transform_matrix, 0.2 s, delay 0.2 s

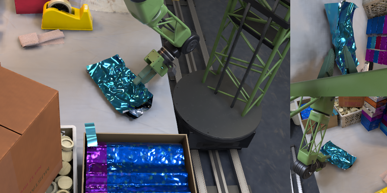R 649 -4 773, 79 -6 -61, 61 -4 79, 25. Base. Camera 1372 685 1821, -51 -44 -74, -75 65 13
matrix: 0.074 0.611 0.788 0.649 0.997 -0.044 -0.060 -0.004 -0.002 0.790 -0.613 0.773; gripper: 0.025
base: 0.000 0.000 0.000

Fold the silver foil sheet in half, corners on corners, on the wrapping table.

matrix: 0.074 0.612 0.788 0.652 0.997 -0.044 -0.059 -0.004 -0.002 0.790 -0.613 0.772; gripper: 0.000
